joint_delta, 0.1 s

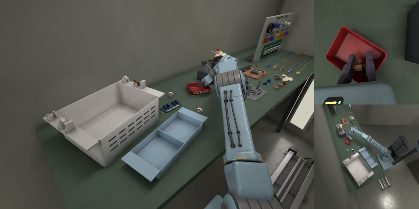R joints 45 63 -26 43 39 84 71, 602 -530 918, 61 14 -78, 21 -98 -1, 26. Torso joints 441. Base. Camera 63 280 1387, 64 -54 -55, -64 -77 0

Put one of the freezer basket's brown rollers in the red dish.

R499505503510507487494474
